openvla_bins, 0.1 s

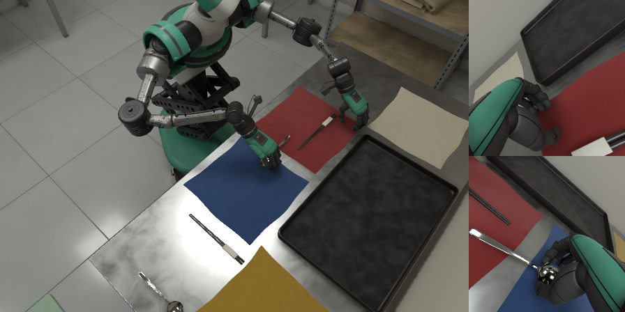R 115 8 1242, 10 56 82, 81 43 -39, 33, tips 15 24 124, 21 70 125, 4 74 125, -12 71 122, -27 73 109. L 423 -121 1330, 1 59 81, -73 -55 42, 37, tips 15 -21 124, 21 -73 125, 4 -73 125, -13 -73 122, -28 -75 109. Base. Camera 1042, 0 -57 -82

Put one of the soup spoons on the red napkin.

128 128 128 128 128 128 85 128 128 128 128 128 128 128 127 128 128 128 128 128 128 128 128 129 129 128 128 128 98 128 128 128 128 128 128 128 128 128 128 128 128 128 128 128 128 128 128
